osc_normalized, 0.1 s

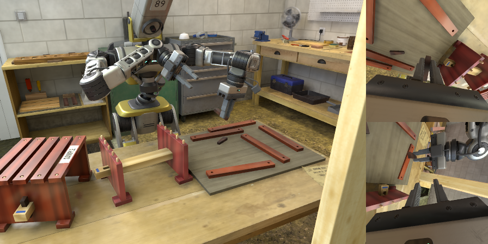R 396 67 322, 74 43 -51, 33 44 84, 32. L 474 169 199, -9 -22 -97, 32 -93 18, 14. Base. Camera 1317 -362 580, -85 36 -38, 39 92 -2

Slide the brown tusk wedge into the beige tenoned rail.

[0.000, 0.000, 0.000, 0.000, 0.000, 0.000, 0.42, 0.016, -0.064, 0.089, -0.039, 0.055, 0.086, 1.00, 0.000, 0.000, 0.000]
